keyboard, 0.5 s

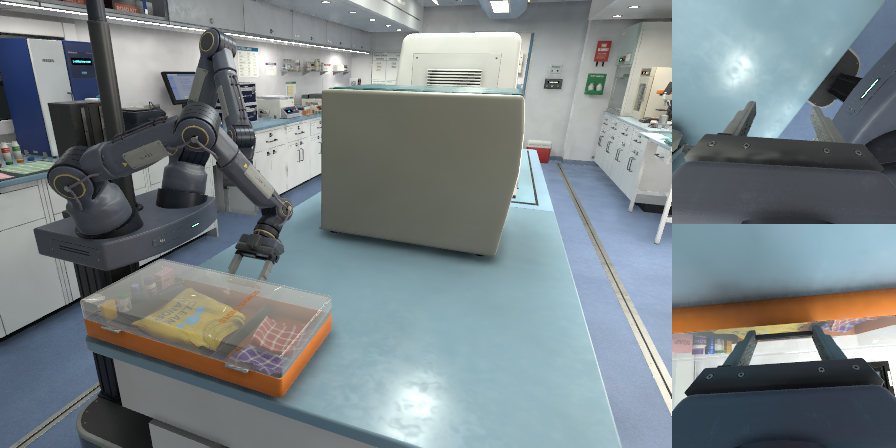R -226 507 960, -30 61 -74, 93 0 -37, 80. L -294 419 1282, -3 100 -8, -99 -4 -13, 79. Base. Camera 579, 1 34 94, 100 -2 0

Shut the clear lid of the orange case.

R> r2 s1 z26
